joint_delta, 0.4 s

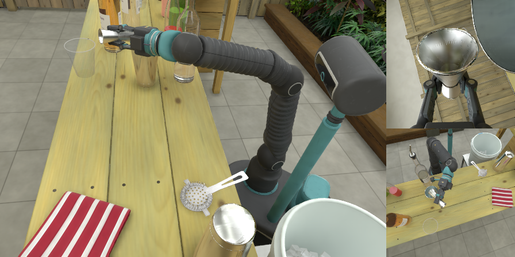R joints -51 6 68 -65 52 -14, 570 358 1132, 99 7 -15, -16 23 -96, 26. Torso joints 154. Camera 29 889 1499, 31 -65 -69, -85 -52 10

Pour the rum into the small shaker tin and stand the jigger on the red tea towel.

R499500500501500491474
